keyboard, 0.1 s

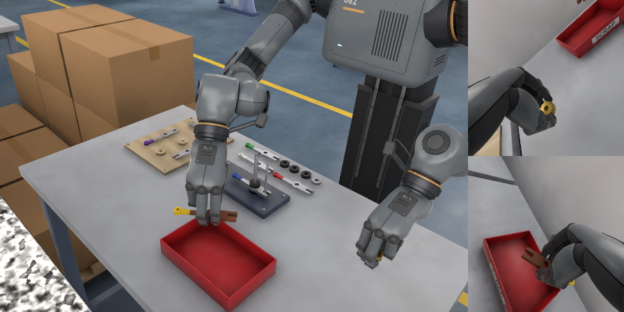R -30 497 568, 0 100 0, -19 0 -98, 18, tips 18 30 123, 25 64 124, 6 64 124, -14 43 57. L 271 543 516, -1 100 0, 76 1 65, 21, tips 16 -27 123, 25 -65 124, 6 -64 125, -14 -42 56. Base. Camera 619, 1 55 84, 100 -2 0

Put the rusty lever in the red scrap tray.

R> f16 x15 L> x15
